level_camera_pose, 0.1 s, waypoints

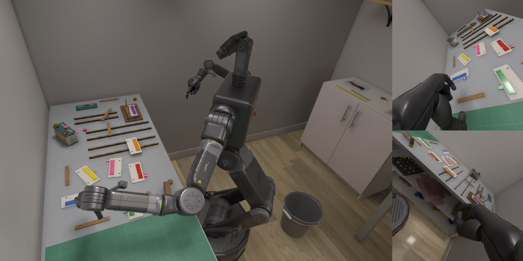R 38 844 1503, 0 100 0, -87 0 -50, 0, tips 33 78 94, 29 110 121, 6 40 64, -10 38 58, -22 38 54. L -329 844 586, -2 100 3, 64 4 -77, 36, tips 15 -12 112, 15 -82 113, 6 -44 74, -10 -41 66, -21 -39 59. Base. Camera 1811, 4 61 80, 100 -6 0
R510711626500600500413500450000t500500500i500500500m500500500r500500500l500500500 L418711396498600503564504423036t500500500i500500500m500500500r500500500l500500500 B500500500

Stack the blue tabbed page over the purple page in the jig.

Rt500501500i500501499m500499501 L418711396498600503563503423036m500500501r501500500l501500501 B505516415
